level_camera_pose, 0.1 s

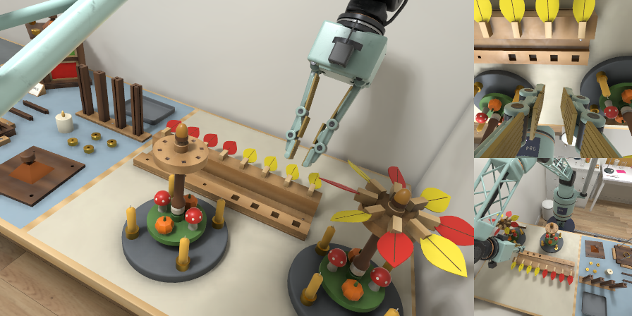R 181 329 511, -26 89 -39, 84 1 -55, 27. Camera 512, 9 58 81, 99 -15 0
R545582378474589461584501445027

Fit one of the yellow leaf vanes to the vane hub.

R554592383480591464588500452027
